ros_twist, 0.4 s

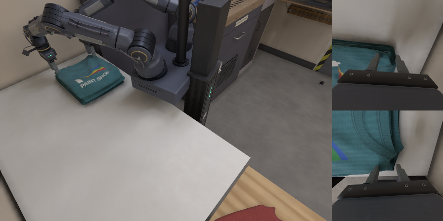R 554 109 74, -9 2 -100, 97 -21 -9, 49. L 607 341 76, -8 2 -100, 97 -21 -9, 46. Base. Camera -413 790 756, 34 -57 -75, -85 -52 0

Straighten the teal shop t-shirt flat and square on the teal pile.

right_twist: {linear: {x: -0.001, y: 0.001, z: -0.019}, angular: {x: 0.00, y: 0.00, z: 0.00}}
right_gripper: {position: 0.049}
left_twist: {linear: {x: -0.001, y: -0.001, z: -0.020}, angular: {x: 0.00, y: 0.00, z: 0.00}}
left_gripper: {position: 0.046}
cmd_vel: {linear: {x: 0.000, y: 0.000}, angular: {z: 0.000}}
